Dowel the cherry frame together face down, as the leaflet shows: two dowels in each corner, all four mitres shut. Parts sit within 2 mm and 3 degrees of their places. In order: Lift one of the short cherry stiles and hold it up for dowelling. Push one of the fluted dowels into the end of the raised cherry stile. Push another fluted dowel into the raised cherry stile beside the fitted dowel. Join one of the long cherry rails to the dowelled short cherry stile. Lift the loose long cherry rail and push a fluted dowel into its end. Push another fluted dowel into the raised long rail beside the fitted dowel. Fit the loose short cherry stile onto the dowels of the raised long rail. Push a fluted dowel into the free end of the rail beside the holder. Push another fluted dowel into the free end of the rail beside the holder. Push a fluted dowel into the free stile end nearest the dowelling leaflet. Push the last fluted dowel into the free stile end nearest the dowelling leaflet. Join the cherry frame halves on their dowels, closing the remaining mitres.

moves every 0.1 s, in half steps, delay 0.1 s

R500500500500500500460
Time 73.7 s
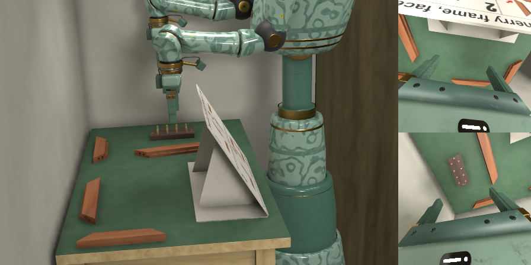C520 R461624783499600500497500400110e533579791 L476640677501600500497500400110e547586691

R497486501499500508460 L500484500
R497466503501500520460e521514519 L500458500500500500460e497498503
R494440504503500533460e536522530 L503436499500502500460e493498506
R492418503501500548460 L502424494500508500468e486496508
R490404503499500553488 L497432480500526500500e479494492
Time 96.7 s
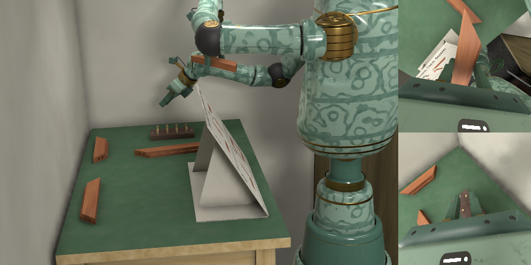C520 R459663792434571526537500593022e565641791 L508613726500600500579500562044e507580657

B488466525
B490472520
B493479515
B496486510
hold
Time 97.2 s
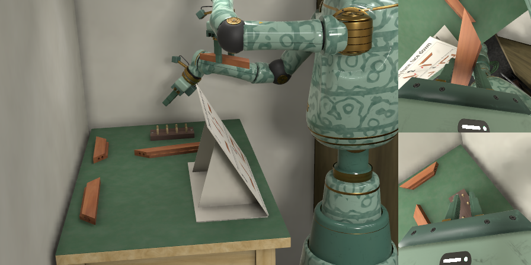C520 R462663795432571520529500596022e566641802 L515613733500600500573500568044e520580664

hold
hold
hold
hold
hold
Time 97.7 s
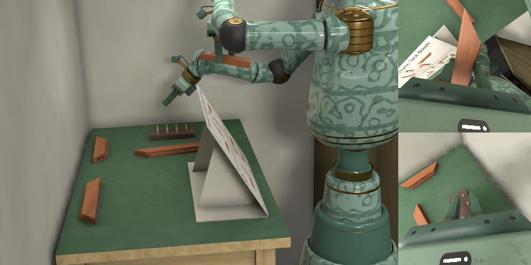C520 R461663795432571520528500596022e566641803 L516613733500600501573500569044e521580665

hold
hold
hold
hold
R500518500 L503526505
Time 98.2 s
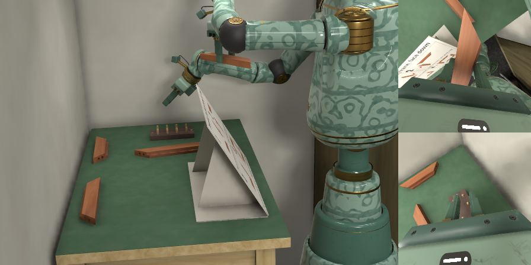C520 R461663795432571520529500596022e566641803 L516613734500600500573500569044e521580665

R501540498 L505556512
R501560498 L507586519
R501568498 L506606522
R501558496 L508620525e521608520
R501538496 L510622525e531612523
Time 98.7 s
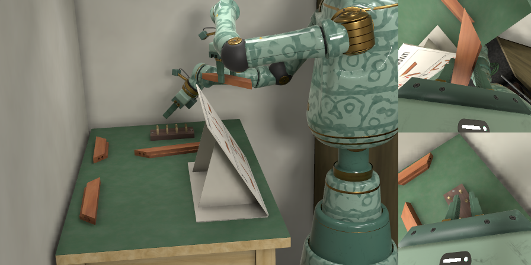C520 R461676795433571520529500596022e568642803 L517634738501600500573500569044e522594668

R502518499 L510622525e539608523
R502506501 L510622525
L510620525
L506612522
L506588516
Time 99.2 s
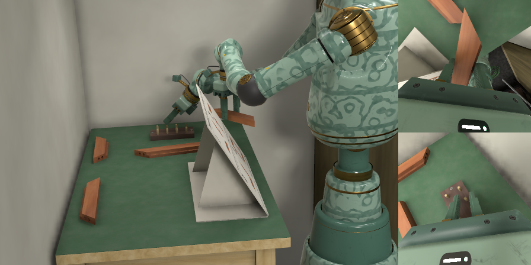C520 R461680795432571520529500596022e568643803 L519667745501600500573500569044e532621674

L506558510
L503528505
L501508502
hold
hold
hold
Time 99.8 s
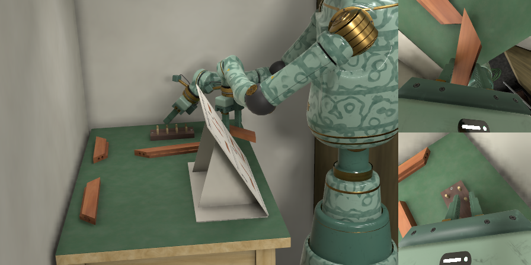C520 R461680795432571520529500596022e568642803 L520678747500600500573500569044e538629677

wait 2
R501510498
R501522498502498501500
R500524500
R502520501
R502510501
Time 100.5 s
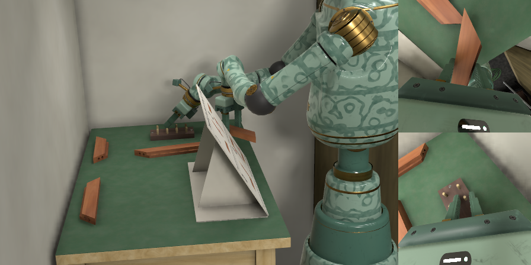C520 R461684795432571520528499596022e568643802 L520678747500600500573500569044e538629677

hold
hold
R500500500500500500478
hold
R501498498
hold
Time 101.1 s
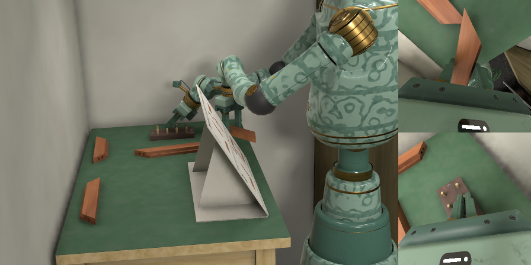C520 R461685795432571520528500596006e568643802 L520678747500600500573500569044e538629677

hold
hold
R502486501
R502472501
R500468500
R502472499498502499500
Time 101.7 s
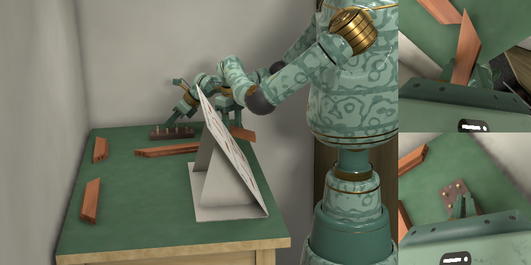C520 R461682794432571520528500596007e568643803 L520678747500600500573500569044e538629677

R515476492487504503500
R531478484472504505500
R552472477453506506500e554530515
R566464470439510504500
R569466469439510504500 L500498500499500502500
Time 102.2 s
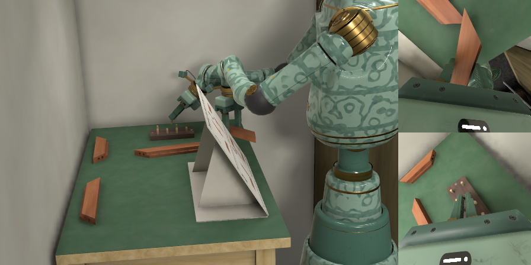C520 R467675791430571507531520593007e575646805 L520678747500600500573500569044e538629677

R560474471446508502500
R549482474454506500500
R543488479459506497500
R551490474454506494500e546516500
R559490473448506492500e552516498
